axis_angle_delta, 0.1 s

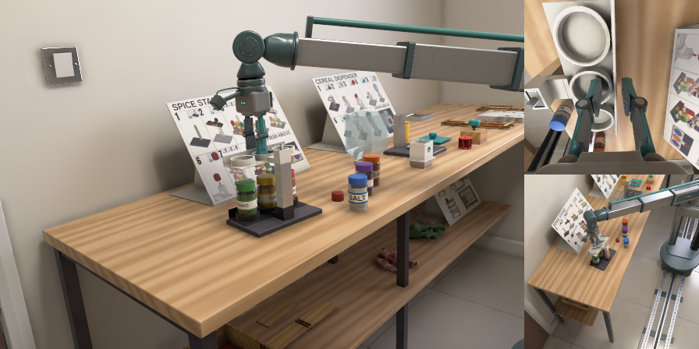R 711 -611 164, 0 1 -100, -13 -99 -1, 26. Base. Camera 1442 120 391, -69 -67 -27, -68 73 -7

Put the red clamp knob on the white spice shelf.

position: 0.0 0.0 0.4; rotation: 0.98 0.12 -0.16 0.1
base: 0.0 0.0 0.0
